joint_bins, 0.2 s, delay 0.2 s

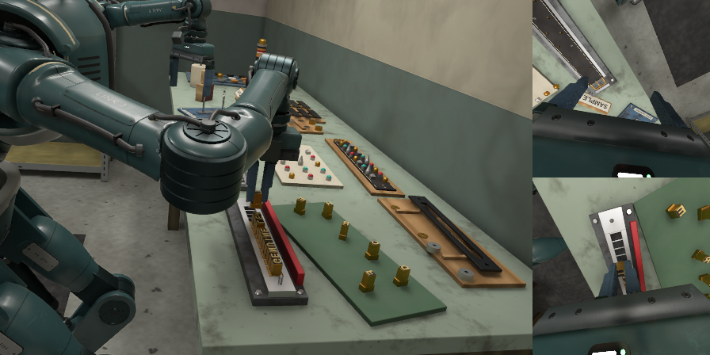R joints 79 42 -73 111 -94 102 -23, 421 -157 874, -1 0 -100, 100 0 -1, 13. L joints 94 89 -78 121 -81 104 -103, 329 399 934, -1 0 -100, -70 71 0, 110. Torso joints 289. Base. Camera 237 -886 1201, 24 90 -36, 97 -20 14

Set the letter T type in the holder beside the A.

127 128 127 128 126 127 127 19 128 128 128 128 128 128 128 255 128 128 128 128
